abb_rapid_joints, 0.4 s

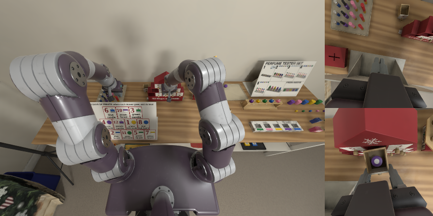R joints -20 27 18 95 -15 18 25, 534 -36 190, 39 6 -92, 15 -99 0, 52. L joints 14 11 13 109 8 32 -19, 459 270 261, 26 -1 -97, 1 -100 1, 4. Torso joints 727. Base. Head 0 57. Camera 13 1 789, 54 0 -84, 0 -100 0
T_ROB_R: MoveAbsJ [-19.9,26.5,18.4,94.7,-15.2,18.0,25.1], vmax, fine, tool0;
T_ROB_R: g_MoveTo 51.8;
T_ROB_L: MoveAbsJ [13.7,11.2,12.7,109.2,7.6,32.4,-19.0], vmax, fine, tool0;
T_ROB_L: g_MoveTo 3.7;
Set_torso [726.8];
Set_base [0.0,0.0,0.0];
Set_head [-0.1,57.0];

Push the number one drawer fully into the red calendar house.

T_ROB_R: MoveAbsJ [-19.9,29.8,16.2,90.6,-12.1,24.7,26.1], vmax, fine, tool0;
T_ROB_R: g_MoveTo 41.8;
T_ROB_L: MoveAbsJ [13.6,11.3,12.7,109.0,7.5,32.5,-18.8], vmax, fine, tool0;
T_ROB_L: g_MoveTo 6.9;
Set_base [0.0,0.1,0.0];
